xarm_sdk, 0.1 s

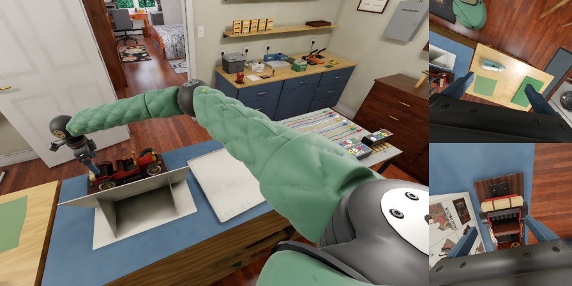R 893 84 166, 0 -11 -99, 100 -7 1, 103. L 469 651 655, 0 0 -100, 0 100 0, 110. Base. Head -34 41. Camera 133 -37 789, 62 -42 -66, -56 -83 1
right.set_servo_cartesian([892.5, 83.6, 166.2, 179.6, 6.1, 86.1])
right.set_gripper_position(799)
left.set_servo_cartesian([468.7, 651.0, 655.3, -179.8, -0.1, -180.0])
left.set_gripper_position(850)
base.move(0.0, 0.0, 0.0)
head.move(-33.8, 41.3)

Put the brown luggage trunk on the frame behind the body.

right.set_servo_cartesian([863.8, 20.4, 178.8, 180.5, 5.5, 92.8])
right.set_gripper_position(575)
left.set_servo_cartesian([468.6, 649.7, 655.9, -179.8, -0.1, -180.0])
base.move(0.0, 0.1, 0.0)
